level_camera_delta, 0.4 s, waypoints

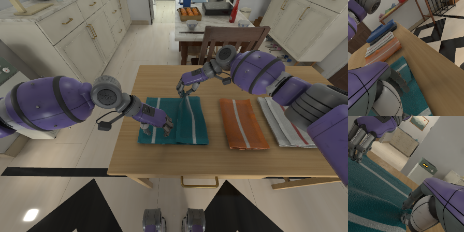R 52 405 408, -20 98 0, -98 -20 1, 0, tips 16 48 120, 23 60 125, 4 58 125, -13 54 122. L -63 408 214, 1 100 0, -100 1 1, 46, tips 15 -16 124, 21 -77 125, 4 -77 125, -13 -78 122. Base. Head 0 54. Camera 1213, 0 81 58, 100 0 0

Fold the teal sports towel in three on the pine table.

R501499500500500531500t505529482i497474488m500488494r500500500 L501500500500500500499t500500500i500500500m500500500r500500500 B500500500 E498500
